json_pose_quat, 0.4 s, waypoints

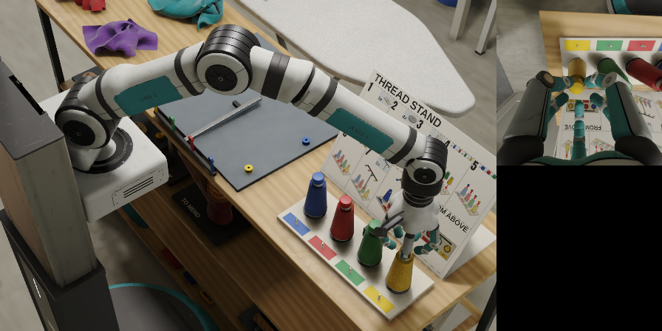R 473 -527 1004, 0 0 -100, 78 62 0, 38, tips 0 -27 147, 26 -8 147, 16 22 146, -16 22 146, -26 -8 147. Base. Camera -344 -1069 2259, 41 54 -74, 80 -60 0
{"arm": {"position": [0.473, -0.527, 1.004], "rotation": [0.000, -0.435, -0.901, 0.000], "gripper": 0.038, "thumb": [0.000, -0.027, 0.147], "index": [0.026, -0.008, 0.147], "middle": [0.016, 0.022, 0.146], "ring": [-0.016, 0.022, 0.146], "little": [-0.026, -0.008, 0.147]}, "base": [0.000, 0.000, 0.000]}

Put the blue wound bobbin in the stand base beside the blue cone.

{"arm": {"position": [0.487, -0.442, 1.022], "rotation": [0.000, -0.419, -0.908, 0.001], "gripper": 0.021, "thumb": [0.000, -0.022, 0.145], "index": [0.019, -0.006, 0.144], "middle": [0.012, 0.017, 0.144], "ring": [-0.012, 0.016, 0.144], "little": [-0.019, -0.006, 0.144]}}
